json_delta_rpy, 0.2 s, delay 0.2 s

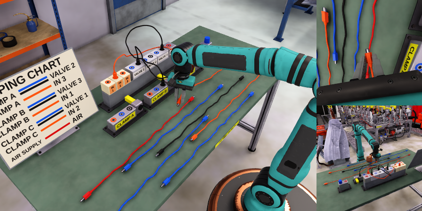R 545 86 80, -5 10 -99, 89 45 0, 17. Base. Camera -70 816 908, 53 -51 -67, -70 -72 0

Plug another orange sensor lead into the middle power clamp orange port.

{"arm": {"position": {"x": -3.4, "y": 6.2, "z": 8.5}, "rotation": {"roll": -4.2, "pitch": -3.2, "yaw": 5.8}, "grip": 0.00}}
